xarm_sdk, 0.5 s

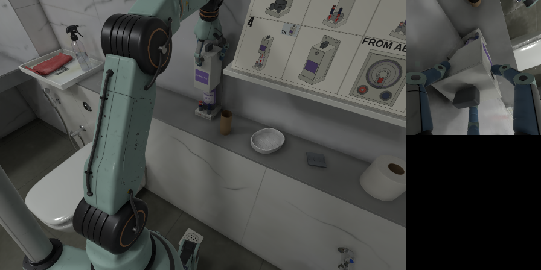R 563 -84 273, 19 8 -98, -21 98 4, 77, tips 0 -55 146, 37 23 146, -35 20 146. Base. Camera -200 -249 642, 69 16 -71, 23 -97 0
arm.set_servo_cartesian([562.9, -83.8, 273.1, 177.5, 12.0, -168.6])
arm.set_gripper_position(460)
arm.move_thumb(0.0, -55.5, 146.4)
arm.move_index(37.4, 23.0, 146.2)
arm.move_middle(-34.5, 20.1, 146.4)
base.move(0.0, 0.0, 0.0)

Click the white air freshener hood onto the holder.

arm.set_servo_cartesian([570.1, -86.1, 251.6, 179.4, 10.0, -166.8])
arm.set_gripper_position(374)
arm.move_thumb(0.0, -29.8, 143.4)
arm.move_index(13.2, 6.5, 138.2)
arm.move_middle(-8.8, 0.6, 136.1)
